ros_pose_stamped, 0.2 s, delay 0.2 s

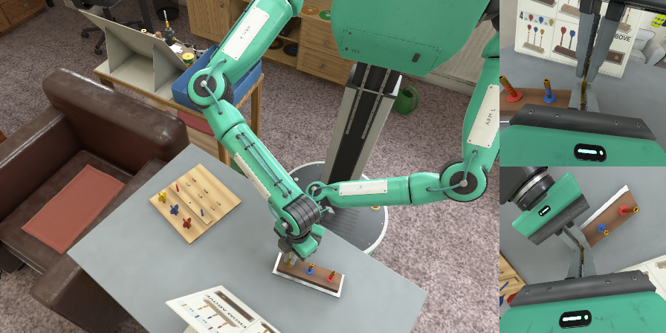R 592 -67 106, 0 2 -100, 49 87 1, 6. L 595 -67 59, 96 -9 -27, -10 -99 -1, 8. Base. Camera 992 -23 1012, -55 -23 -80, -39 92 0
right_pose: {position: {x: 0.5925, y: -0.0665, z: 0.1056}, orientation: {x: -0.251, y: -0.968, z: -0.008, w: 0.001}}
right_gripper: {position: 0.0055}
left_pose: {position: {x: 0.5949, y: -0.0673, z: 0.0590}, orientation: {x: 0.796, y: -0.043, z: 0.603, w: 0.026}}
left_gripper: {position: 0.0076}
base: {forward: 0.0000, left: 0.0000, turn_left: 0.000}

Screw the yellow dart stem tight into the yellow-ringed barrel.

right_pose: {position: {x: 0.5938, y: -0.0690, z: 0.1045}, orientation: {x: -0.653, y: -0.757, z: -0.005, w: 0.000}}
right_gripper: {position: 0.0000}
left_pose: {position: {x: 0.5951, y: -0.0660, z: 0.0586}, orientation: {x: 0.794, y: -0.040, z: 0.606, w: 0.027}}
left_gripper: {position: 0.0004}
base: {forward: 0.0001, left: 0.0000, turn_left: 0.000}
